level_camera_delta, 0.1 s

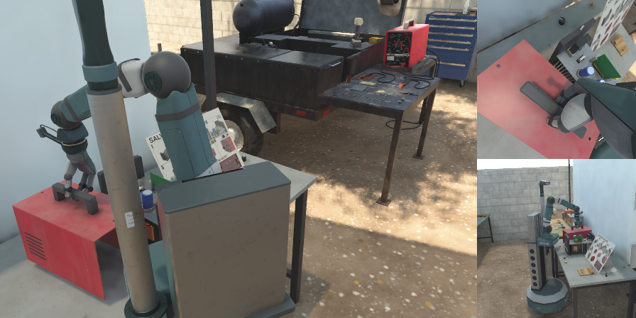R -480 556 878, -31 80 -51, 42 60 68, 8, tips 14 35 124, 21 60 126, 4 55 125. Base. Camera 816, -1 46 89, 100 2 0

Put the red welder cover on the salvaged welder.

R501472502500500500492t503514496i499486495m500493497
